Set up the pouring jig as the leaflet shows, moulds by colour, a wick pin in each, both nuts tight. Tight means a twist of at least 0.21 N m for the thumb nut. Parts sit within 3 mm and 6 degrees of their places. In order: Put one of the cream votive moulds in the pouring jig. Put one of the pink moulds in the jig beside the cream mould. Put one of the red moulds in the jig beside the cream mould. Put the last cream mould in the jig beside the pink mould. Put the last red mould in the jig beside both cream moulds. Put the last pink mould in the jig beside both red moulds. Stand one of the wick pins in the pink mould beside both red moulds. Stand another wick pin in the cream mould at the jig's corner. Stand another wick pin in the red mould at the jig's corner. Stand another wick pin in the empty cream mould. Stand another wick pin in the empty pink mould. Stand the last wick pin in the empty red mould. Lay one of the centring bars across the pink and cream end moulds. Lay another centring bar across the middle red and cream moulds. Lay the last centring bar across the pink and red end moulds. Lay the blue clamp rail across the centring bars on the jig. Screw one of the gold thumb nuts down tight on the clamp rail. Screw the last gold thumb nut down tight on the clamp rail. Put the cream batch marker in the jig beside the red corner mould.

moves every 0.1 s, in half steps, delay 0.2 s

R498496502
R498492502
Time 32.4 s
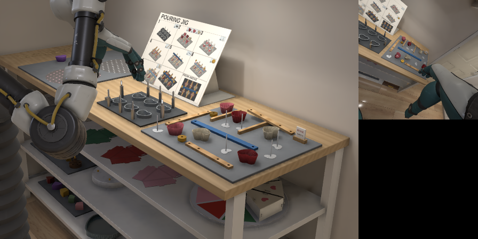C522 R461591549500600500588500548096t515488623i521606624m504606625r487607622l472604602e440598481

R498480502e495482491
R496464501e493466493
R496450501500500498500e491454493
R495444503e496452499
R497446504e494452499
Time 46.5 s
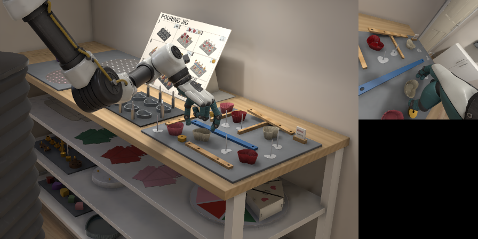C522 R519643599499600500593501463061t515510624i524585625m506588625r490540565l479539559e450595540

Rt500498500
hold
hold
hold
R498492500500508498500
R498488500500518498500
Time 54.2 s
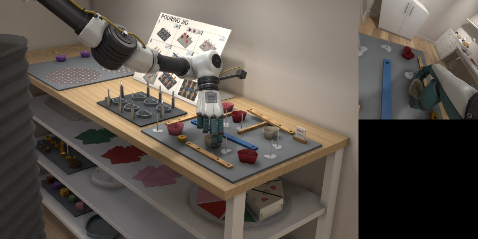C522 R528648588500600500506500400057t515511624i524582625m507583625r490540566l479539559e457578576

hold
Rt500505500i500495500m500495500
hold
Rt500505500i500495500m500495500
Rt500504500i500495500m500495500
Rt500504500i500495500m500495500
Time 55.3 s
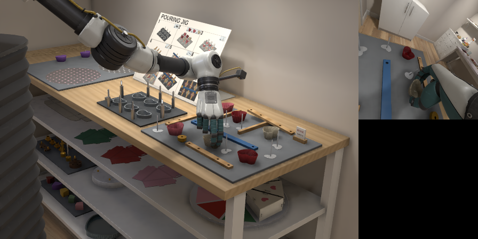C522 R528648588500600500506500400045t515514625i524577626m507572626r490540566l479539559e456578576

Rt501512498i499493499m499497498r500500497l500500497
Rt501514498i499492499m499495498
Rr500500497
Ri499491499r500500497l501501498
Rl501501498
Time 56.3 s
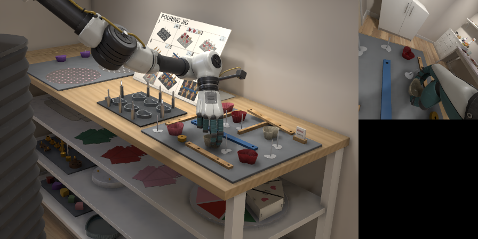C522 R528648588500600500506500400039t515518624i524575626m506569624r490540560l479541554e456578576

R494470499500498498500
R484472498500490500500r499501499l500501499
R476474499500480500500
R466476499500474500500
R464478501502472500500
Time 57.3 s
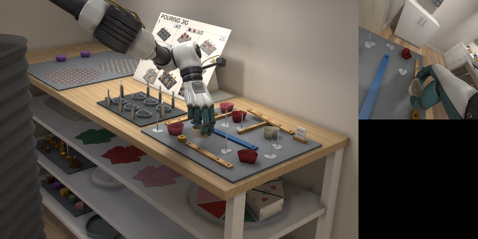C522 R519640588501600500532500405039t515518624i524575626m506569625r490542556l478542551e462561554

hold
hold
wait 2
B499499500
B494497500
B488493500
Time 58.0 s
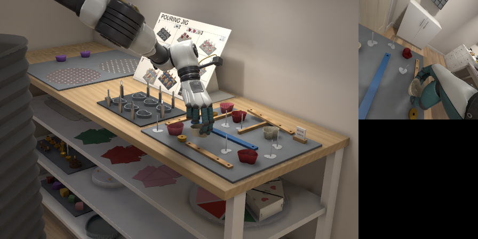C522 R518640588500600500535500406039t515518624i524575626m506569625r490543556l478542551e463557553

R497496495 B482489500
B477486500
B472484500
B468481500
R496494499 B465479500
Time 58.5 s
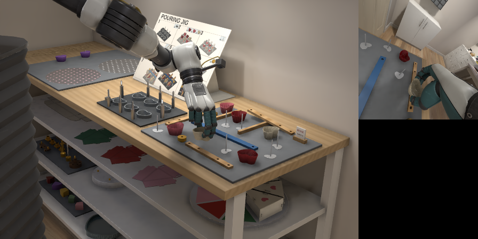C522 R520640580500600500535500406039t515518624i524575626m506569625r490543556l478542551e466557545

B464478500
B462478500
B463478500
B464479500
B467480500
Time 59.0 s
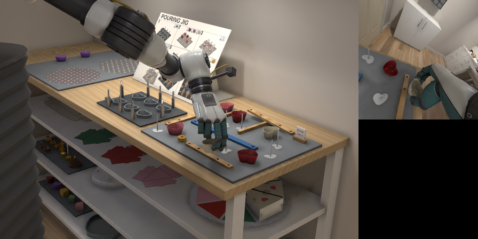C522 R526640559500600500535500406039t515518624i524575626m506569625r490543556l478542551e471557524

B471482500
B475485500
B480489500
B486492500
B492495500
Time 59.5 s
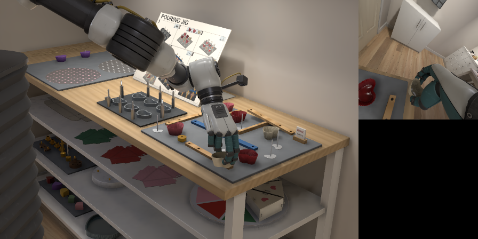C522 R531640540500600500535500406039t515518624i524575626m506569625r490543556l478542551e476557505

hold
hold
hold
hold
hold
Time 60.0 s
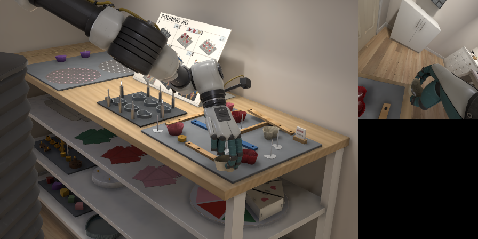C522 R532640536500600500535500406039t515518624i524575626m506569625r490543556l478542551e478557500

R488490516500490500500t502508499m500499499
R476484537500478500500
R465480558500468500500
R460482567500464500500
R457484573500462500500
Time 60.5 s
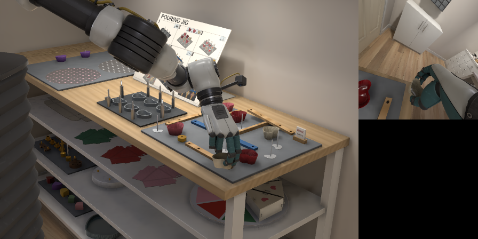C522 R530639539500600500542500409039t515518624i524575626m506569624r490543556l478542551e478557500

R457486571500460498500
R457486571500460498500t501510499i499492499
R457486573500460500500t501511499m500498500
R457488573502460500500t501512498i499491498
R457488573502458500500m500497499
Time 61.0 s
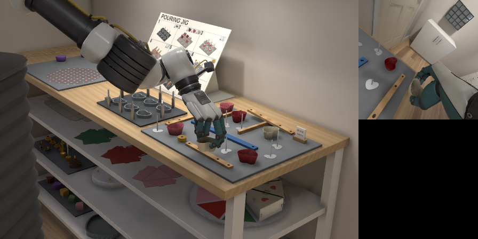C522 R520635557501600500570499428039t515518624i524575626m506569624r490543556l478542551e471569501

R457490573500458498500m500497499
R459490573500460498500
R457490573500460500500
R457488573502460500500
R457490573502460500500
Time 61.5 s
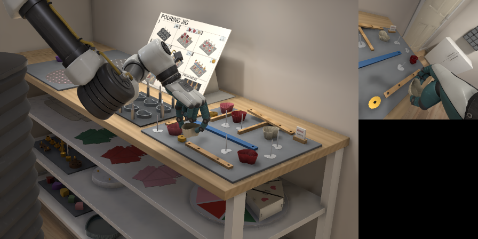C522 R510633575501600501591500458039t515518624i524575625m506568624r490543556l478542551e459586509

R459490573502460500500
R459490573500460500500
R459490571500460498500
R457490571502460498500
R457490571502460500500
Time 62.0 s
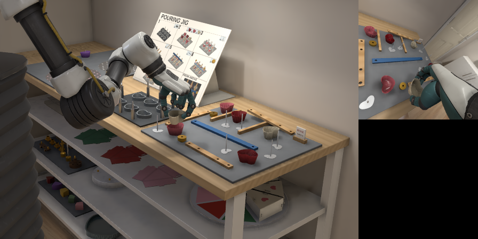C522 R499631593500600501600500492039t515518624i524575625m506568624r490543556l478542551e447597520

R457490571502460500500
R457492571500460500500
R457492571500460500500
R457492573502458500500
R457492573502458500500
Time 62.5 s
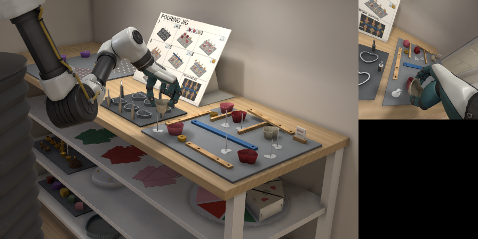C522 R489629611500600501596500528039t515518624i524575625m506568624r490543556l478542551e436603532

R457492571502460500500
R458492569502460500500
R458492569502460500500
R457494571500460500500
R457496573502460500500
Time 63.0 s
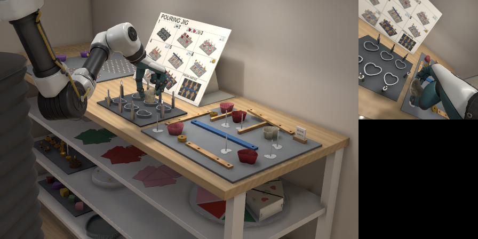C522 R478628630499600502580500560039t515518624i524575625m506568624r490543556l478542551e428604544

R457508571502460500500
R458520569502460500500
R458532569502460500500
R460538567502462500500
R463540559500466500500
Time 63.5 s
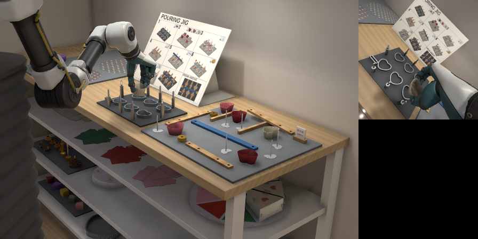C522 R468630648498600501553500585039t515518624i524575625m506568624r490543556l478542551e422602557

R469540548500472500500
R480540529502482500500
R490536513502492500500
R496522501
hold
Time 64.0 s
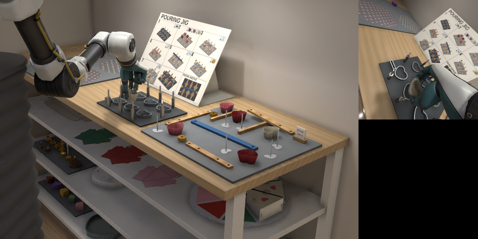C522 R460641662498600501528500596039t515518624i524575625m506568624r490543556l478542551e420598567

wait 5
R498498498
hold
hold
R498496498
hold
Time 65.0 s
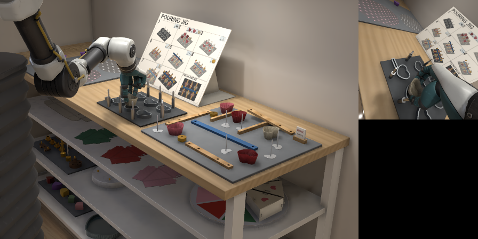C522 R459644663497600501527500596039t515518624i524575625m506568624r490543556l478542551e420598567

hold
R501498496501502496500
R503502492501502494500
R503510492501502496500
R501516496
R498516498500500498500
R498514500t500512498i498491498m500499500
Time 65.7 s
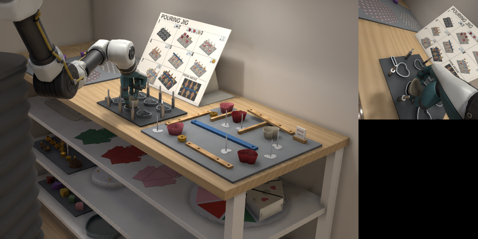C522 R460646662500600501529499596039t515518624i524575625m506568624r490543556l478542551e420598566

R498508500
hold
hold
Rt501509499i499493499
Rt500503500i500498500m500499500
Rt500499500i500501500m500501500
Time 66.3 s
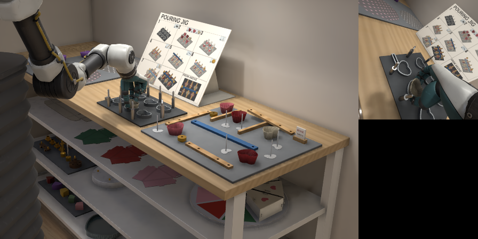C522 R460649662501600502528498596039t514518624i524575625m506569625r490543556l478542551e419598566

Rt500497500i500503500m500503500
Rt500495500i500505500m500506500
Rt501492500i500509500m500513500r500500503l500499502
Rt501495500i500505500r500499503l501498505
Rt501498500i500501500r500498507l500499504
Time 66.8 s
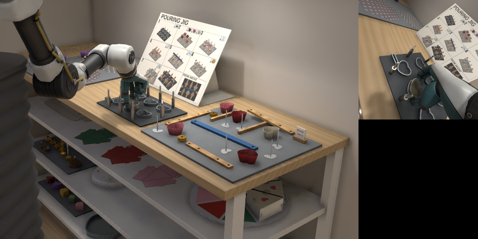C522 R461649662501600501528498596045t514515624i524578625m506572625r490543556l478542551e419598566

R496494497i500499500r500499504
R496482497l500500502
R498466498r500500502
R505452491l500500502
R515442478r500500502l500500502
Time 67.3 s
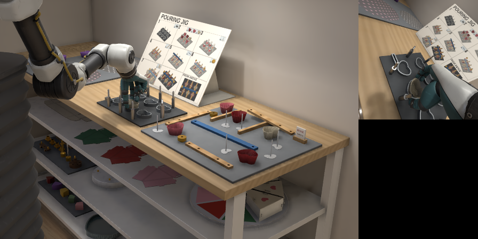C522 R460648661501600502528498596057t515510624i524583625m506583625r490541562l478540556e419599566

R533436456500496500500r500500502
R547434438r500500502
R558450423498494502500
R563468416498492502500l501499501
R567482413498492500500
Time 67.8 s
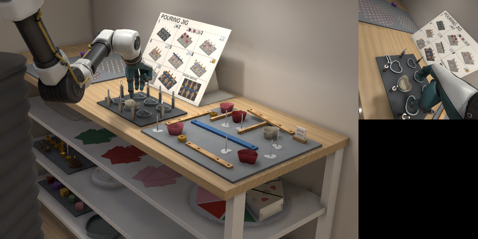C522 R467634654501600502527498596057t515510624i524583625m506583625r490541565l478540559e426600559

R567492413500494500500
R565506414500494502500
R563518416500492502500
R562530418498492500500
R562534422498494500500
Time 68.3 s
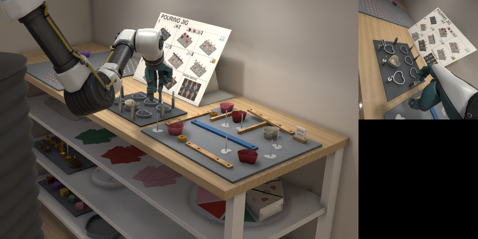C522 R484631632500600501521499598057t515510624i524583625m506583625r490541566l479539560e448597536

R552534433500496500500
R543532444500496500500
R530528460
R520524475500498500500
R508512489
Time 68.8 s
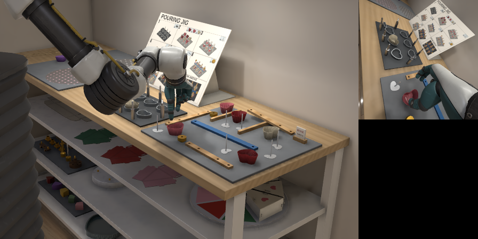C522 R499640614500600500515500599057t515510624i524583625m506583625r490541566l479539560e462586517

R501504496
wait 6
R498496502
hold
R498498502
hold
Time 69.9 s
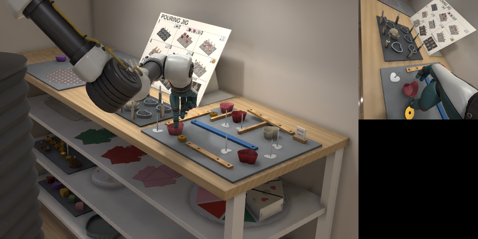C522 R502643610500600500514500599057t515510624i524583625m506583625r490541566l479539560e463584515

hold
R498498500
R498504502498500500500
R498508502
R497510504
R500508502
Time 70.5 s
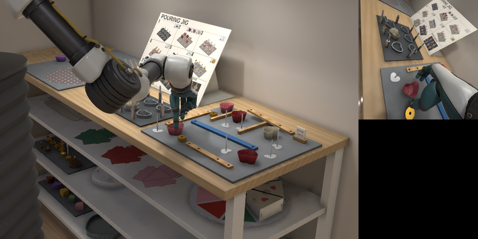C522 R501644610500600500514500599057t515510624i524583625m506583625r490541566l479539560e463585516

R498508502
R498508500
R498510500
R498510500
R498508500
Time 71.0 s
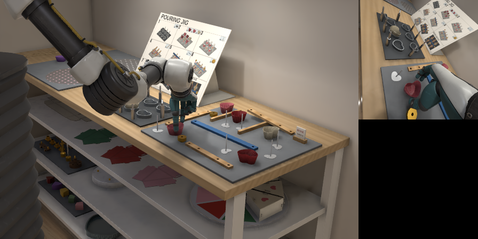C522 R501647611500600500514500599057t515510624i524583625m506583625r490541566l479539560e461587517

R498508500
R498510500
R498510500
R498508502
R498508502
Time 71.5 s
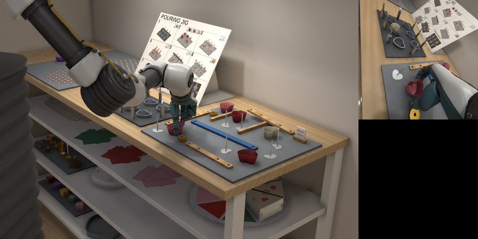C522 R502651611500600500514500599057t515510624i524583625m506583625r490541566l479539560e460588518

R498510500
R498510500
R498496500
Rm500501501
hold
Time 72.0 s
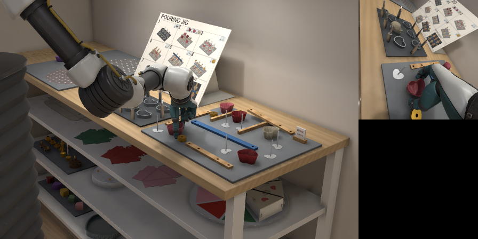C522 R502652611500600500514500599057t515510624i524582625m506582625r490541566l479539560e459589520

hold
hold
hold
R498484500
R498470500
R498472500
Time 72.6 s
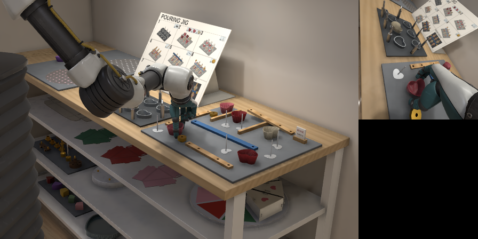C522 R502652611500600500515500599057t515510624i524583625m506583625r490541566l479539560e459589519

hold
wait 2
Rt500505500i500495500m500495500
hold
Rt500505500i500495500m500494500
Rt500504500i500495500m500494500
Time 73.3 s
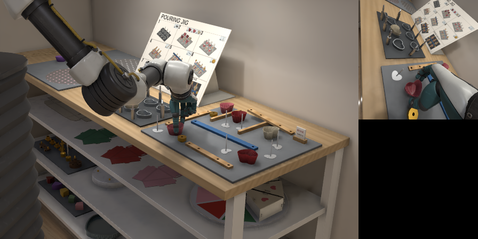C522 R501648611500600500514500599053t515513624i524581625m506581626r490541566l479539560e461587518

Rt500504500i500495500m500494500
Rt500499500i500495500m500499499
Ri500495500
Rt499501500i499500500m500498499
Rt500507500i499500500m500496500
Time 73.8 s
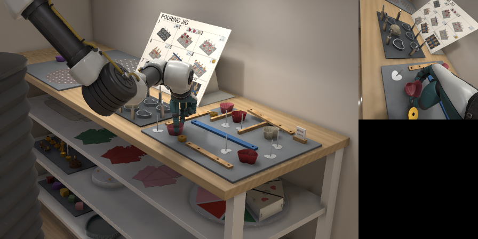C522 R501648611500600500514500599045t515514625i524573625m506576626r490541566l479539560e461587518

Rt501512498i499498499m500494499r500500497l500500498
Rt501514498i500494499m500493499l501500497
Rm500493498r500500497
Ri500493499m500492498r500500497l501501497
Rr500500497
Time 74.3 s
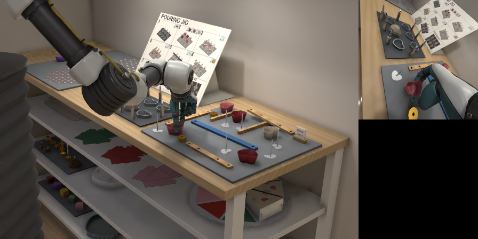C522 R501648611500600500514500599042t516517624i524573625m506575625r490541563l479539557e461587518

Ri499494499l500500498
Rr500500497l500500498
hold
R498496502r500501497l500501498
R498486502
R498474502500502500500
